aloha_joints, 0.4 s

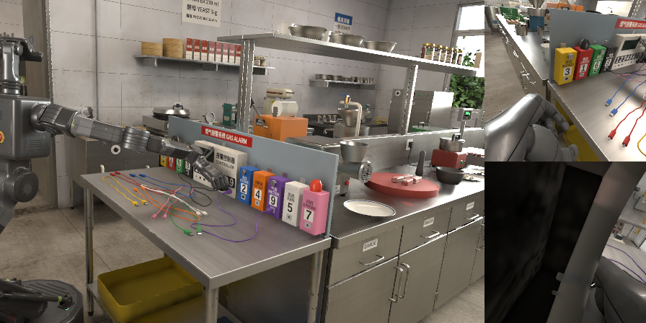R joints 56 76 -67 59 34 -73 125, 384 -811 38, 21 -36 -91, -50 -84 22, 0, tips 15 35 106, 19 56 108, 7 45 63, -11 43 55, -23 42 51. L joints 65 8 -31 57 79 -83 -3, 574 -16 135, -47 -47 -74, -71 70 0, 13, tips 15 -27 124, 15 -66 125, 6 -44 74, -10 -41 66, -21 -39 59. Torso joints 251. Base. Camera -1093 -1429 526, 92 34 -21, 36 -93 6
[1.140, 0.131, -0.535, 0.989, 1.382, -1.445, -0.048, 0.14, 0.015, -0.027, 0.124, 0.015, -0.066, 0.125, 0.006, -0.044, 0.074, -0.010, -0.041, 0.066, -0.021, -0.039, 0.059, 0.979, 1.323, -1.163, 1.032, 0.585, -1.277, 2.181, 0.00, 0.015, 0.035, 0.106, 0.019, 0.056, 0.108, 0.007, 0.045, 0.063, -0.011, 0.043, 0.055, -0.023, 0.042, 0.051, 0.251, 0.000, 0.000, 0.000]

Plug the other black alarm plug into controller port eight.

[1.141, 0.131, -0.535, 0.988, 1.381, -1.445, -0.048, 0.14, 0.015, -0.027, 0.124, 0.015, -0.067, 0.125, 0.006, -0.043, 0.074, -0.010, -0.041, 0.066, -0.021, -0.039, 0.060, 0.975, 1.334, -1.159, 1.038, 0.603, -1.256, 2.168, 0.03, 0.015, 0.033, 0.107, 0.018, 0.058, 0.109, 0.007, 0.045, 0.063, -0.010, 0.044, 0.056, -0.022, 0.041, 0.051, 0.251, 0.000, 0.000, 0.000]
